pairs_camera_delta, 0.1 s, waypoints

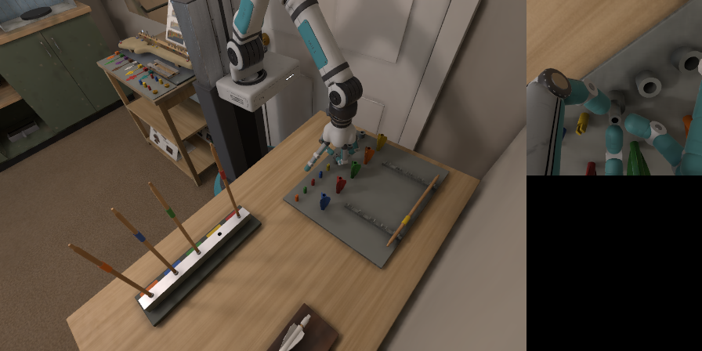R 249 -64 911, 11 64 76, 71 48 -51, 22, tips 0 -19 133, 112 -36 130, 11 15 133, -11 16 133, -113 -36 129. Base. Camera 718, -11 -64 -76

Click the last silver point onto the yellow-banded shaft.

position x=+1 y=+1 z=+1 rotation rx=-0.4 ry=+0.2 rz=-0.2 grip=-7 thumb thumb_x=+0 thumb_y=+5 thumb_z=+0 index index_x=+0 index_y=+0 index_z=+0 middle middle_x=-3 middle_y=-4 middle_z=+0 ring ring_x=+3 ring_y=-4 ring_z=+0 little little_x=+1 little_y=+0 little_z=+0 | base forward=+0 left=+0 turn_left=+0.0
